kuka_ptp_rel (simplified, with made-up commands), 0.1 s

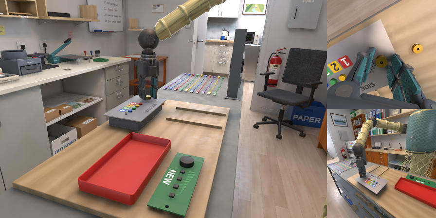R joints 102 14 47 75 116 56 73, 869 -37 88, 0 0 -100, -41 -91 0, 38. Torso joints 742. Camera 235 671 367, 57 -74 -34, -78 -62 3

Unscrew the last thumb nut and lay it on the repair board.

PTP_REL {A1 0.65, A2 -0.67, A3 -1.37, A4 -0.04, A5 1.46, A6 -0.79, A7 10.84}
